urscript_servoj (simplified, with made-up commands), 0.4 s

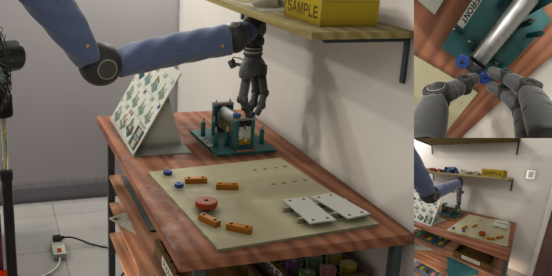R joints 32 13 27 68 -19 -100 -7, 863 -609 903, 5 0 -100, 100 -6 5, 13, tips 0 -18 176, 15 17 177, -15 17 178. Torso joints 932. Base. Camera -1007 -1558 1464, 82 49 -30, 52 -85 4
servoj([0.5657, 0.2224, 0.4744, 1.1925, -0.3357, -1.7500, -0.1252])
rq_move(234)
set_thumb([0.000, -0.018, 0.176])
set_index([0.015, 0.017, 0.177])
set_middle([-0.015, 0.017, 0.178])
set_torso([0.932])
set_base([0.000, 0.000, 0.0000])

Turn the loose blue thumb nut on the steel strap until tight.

servoj([0.5447, 0.2542, 0.3168, 1.2023, 0.0789, -1.7437, 0.4191])
rq_move(255)
set_thumb([0.000, -0.011, 0.174])
set_index([0.015, 0.013, 0.176])
set_middle([-0.015, 0.013, 0.177])
set_base([0.000, 0.000, 0.0005])
